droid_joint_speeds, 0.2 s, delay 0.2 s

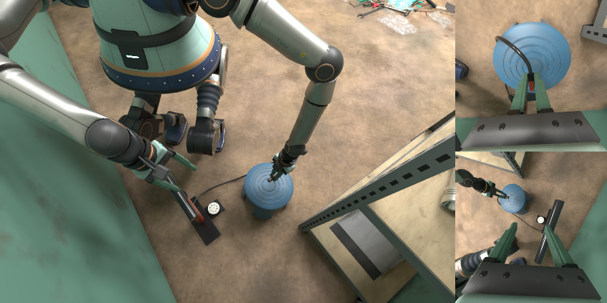R joints 93 -11 -109 67 -67 53 12, 400 190 584, -9 38 -92, 84 -47 -27, 60. L joints 21 66 -94 70 119 -10 -70, 211 464 239, 14 -14 -98, 71 71 0, 13. Torso joints 37. Camera 566 363 1117, -44 -12 -89, -21 98 -3

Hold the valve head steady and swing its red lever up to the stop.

[0.03, -0.08, -0.14, -0.11, 0.03, 0.11, 0.48, 0.26, -0.18, -0.26, 0.33, -0.40, 0.14, -0.14, -0.37, 1.00, 0.000]
